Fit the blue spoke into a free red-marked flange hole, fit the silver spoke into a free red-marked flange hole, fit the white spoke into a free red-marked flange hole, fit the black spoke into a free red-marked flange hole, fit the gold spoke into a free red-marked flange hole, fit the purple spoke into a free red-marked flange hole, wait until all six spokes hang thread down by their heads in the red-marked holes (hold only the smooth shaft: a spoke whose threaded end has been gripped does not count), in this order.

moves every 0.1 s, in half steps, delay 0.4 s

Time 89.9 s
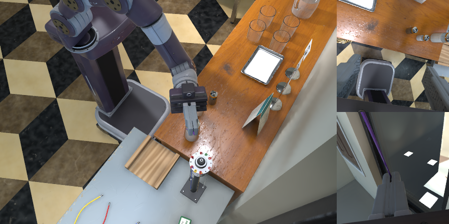C563 R512657318505471404600500505000e468622397 L542686474513591462452472417094e480591504

R524454491473518505500
R515476489479514504500
R508494489483510505500
R504510493487506503500
R500518498
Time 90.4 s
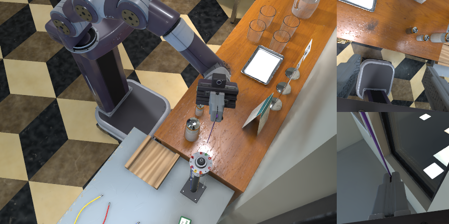C563 R522636317485445418598500482000e477632394 L542686474513591462452472417094e480591504

R498514500
hold
hold
hold
hold
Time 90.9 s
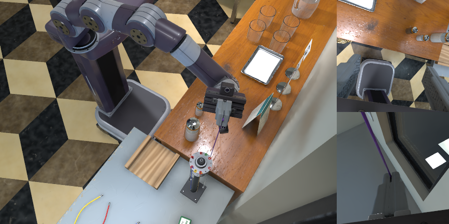C563 R524637315481436426597500475000e482644390 L542686473513591462452472417094e480591504

hold
hold
R496498499
hold
hold
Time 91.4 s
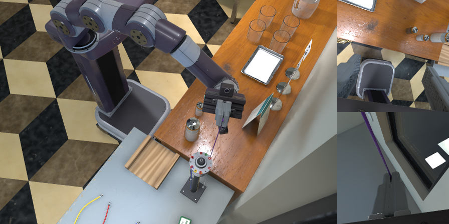C563 R524638315482436426597500476000e482644390 L542686473513591462452472417094e480591504

hold
R497506505
R498514508
R499514506
R498510502
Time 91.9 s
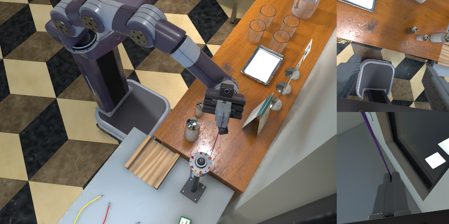C563 R524638314482436426597500476000e482644389 L542686473513591462452472417094e480591504

R498506502
R496506501
R496506501
R498506502
hold
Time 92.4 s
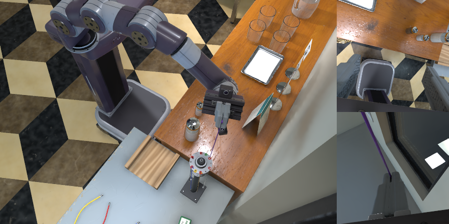C563 R524641315482436426597500476000e482646390 L542686473513591462452472417094e480591504

R498500502
hold
hold
R496518499
R498538500
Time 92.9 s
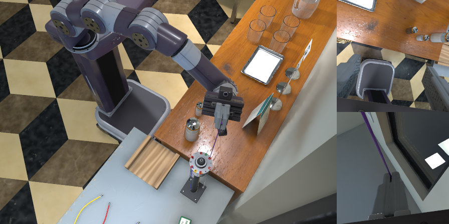C563 R524643315481436426597500476000e483647389 L542686473513591462452472417094e480591504

R498554500
R498564502
R498576502
R498584502
R498590500
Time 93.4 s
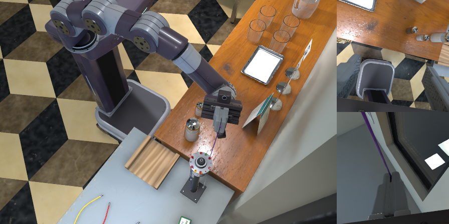C563 R524647315481436426597500476000e483650389 L542686474513591462452472417094e480591504

R498592500
R498588502
R498580502
R498568502
R498556500
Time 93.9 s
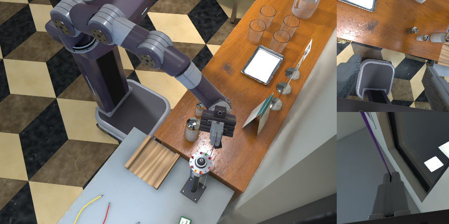C563 R524670315481436426597500476001e486667388 L542686474513591462452472417094e480591504

R500546500
R498536502e477592514
R497520504e479564512
R497504504500500500514e491526506
R498496502500500500512
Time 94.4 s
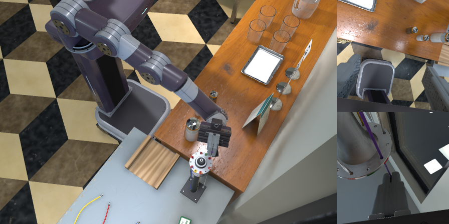C563 R524689315481436426597500475001e484690388 L542686474513591462452472417094e480591504

hold
hold
hold
R496498501
hold
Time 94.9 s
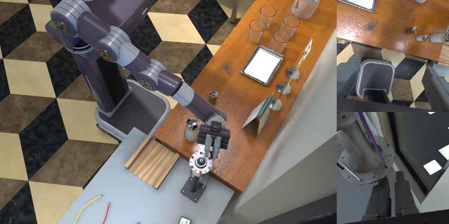C563 R524693315481436426597500475013e481703391 L542686473513591462452472417094e480591504

hold
hold
hold
hold
hold
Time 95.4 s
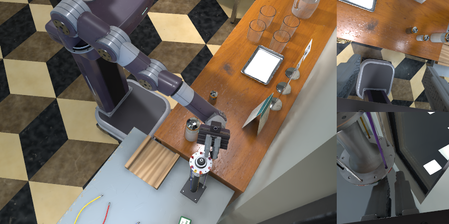C563 R524693315481436426597500475013e481703390 L542686473513591462452472417094e480591504

hold
hold
hold
hold
hold
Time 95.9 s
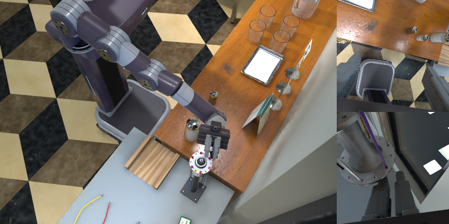C563 R524693315481436426597500475013e481703390 L542686473513591462452472417094e480591504

hold
hold
hold
hold
hold
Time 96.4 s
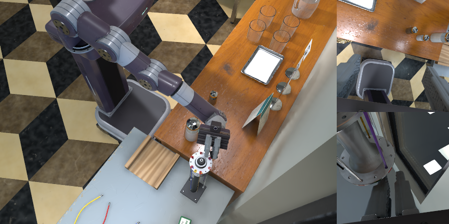C563 R524693315481436426597500475013e481703390 L542686473513591462452472417094e480591504

hold
hold
hold
hold
hold
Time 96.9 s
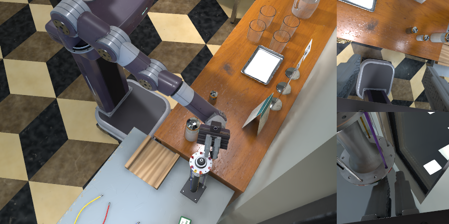C563 R524693315481436426597500475013e481703390 L542686473513591462452472417094e480591504

hold
hold
hold
hold
hold
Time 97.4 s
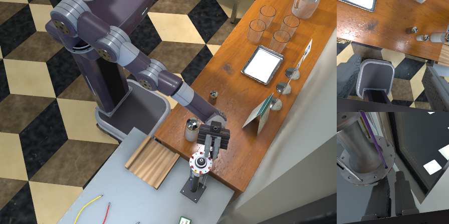C563 R524693315481436426597500475013e481703390 L542686473513591462452472417094e480591504

hold
hold
R503500525502500498500e514464509 Le502500502
R508500551507500497506e526432522 Le500500500
R506500569519500496500
